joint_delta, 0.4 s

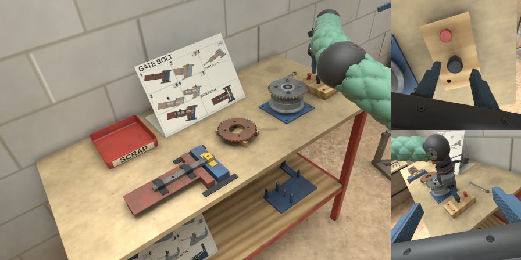R joints 22 50 39 122 -82 88 -5, 565 -549 292, 74 62 -27, 62 -78 -7, 110. L joints 113 -9 -106 70 -62 80 25, 742 -349 100, 0 0 -100, -75 -67 0, 46. Torso joints 483. Base. Camera 423 875 767, 52 -59 -62, -81 -58 -12

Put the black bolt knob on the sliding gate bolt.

R500500500500500500500500 L497500498500499499502500 B500500500
